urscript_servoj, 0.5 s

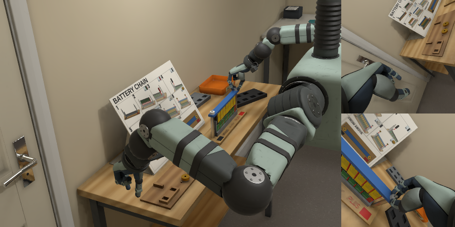R joints 140 88 34 107 44 11 -76, 475 -437 928, 6 2 -100, 100 0 6, 9, tips 11 29 104, 21 49 105, 5 51 105, -8 36 47. L joints 150 98 50 112 74 -3 -93, 413 418 994, 0 0 -100, -94 35 1, 16, tips 13 -19 105, 13 -60 105, 5 -36 62, -9 -34 55. Torso joints 745. Base. Camera -142 1116 1623, 47 -77 -43, -87 -49 -7
servoj([2.4392, 1.5437, 0.5862, 1.8673, 0.7641, 0.1985, -1.3337]) # right
rq_move(228) # right
set_thumb([0.011, 0.029, 0.104]) # right
set_index([0.021, 0.049, 0.105]) # right
set_middle([0.005, 0.051, 0.105]) # right
set_ring([-0.008, 0.036, 0.047]) # right
servoj([2.6141, 1.7108, 0.8677, 1.9579, 1.2856, -0.0462, -1.6161]) # left
rq_move(204) # left
set_thumb([0.013, -0.019, 0.105]) # left
set_index([0.013, -0.060, 0.105]) # left
set_middle([0.005, -0.036, 0.062]) # left
set_ring([-0.009, -0.034, 0.055]) # left
set_torso([0.745])
set_base([0.000, 0.000, 0.0000])

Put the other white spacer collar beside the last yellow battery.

servoj([2.4369, 1.5438, 0.5838, 1.8671, 0.7589, 0.1988, -1.3349]) # right
rq_move(208) # right
set_thumb([0.011, 0.025, 0.104]) # right
set_index([0.021, 0.053, 0.105]) # right
set_middle([0.005, 0.055, 0.105]) # right
rq_move(202) # left
set_index([0.013, -0.059, 0.105]) # left
set_middle([0.005, -0.036, 0.063]) # left
set_ring([-0.009, -0.034, 0.054]) # left
set_base([0.000, 0.000, -0.0001])
